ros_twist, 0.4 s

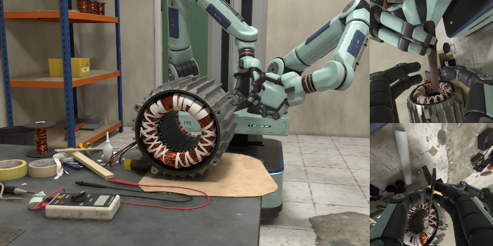R 395 92 161, 55 8 -83, 38 86 34, 0, tips 0 -10 176, 15 11 177, -15 11 177. L 468 126 177, -33 -88 -34, 15 31 -94, 42, tips 0 33 159, 15 -31 160, -15 -32 160. Camera 1899 170 390, -96 -20 -21, -21 98 0

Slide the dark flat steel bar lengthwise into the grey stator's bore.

right_twist: {linear: {x: 0.017, y: -0.114, z: -0.017}, angular: {x: -0.30, y: 0.16, z: 0.14}}
right_gripper: {position: 0.000}
right_thumb: {thumb_x: 0.000, thumb_y: 0.000, thumb_z: 0.000}
right_index: {index_x: 0.000, index_y: 0.000, index_z: 0.000}
right_middle: {middle_x: 0.000, middle_y: 0.000, middle_z: 0.000}
left_twist: {linear: {x: 0.063, y: 0.159, z: 0.078}, angular: {x: 0.00, y: 0.00, z: 0.00}}
left_gripper: {position: 0.042}
left_thumb: {thumb_x: 0.000, thumb_y: 0.000, thumb_z: 0.000}
left_index: {index_x: 0.000, index_y: 0.000, index_z: 0.000}
left_middle: {middle_x: 0.000, middle_y: 0.000, middle_z: 0.000}
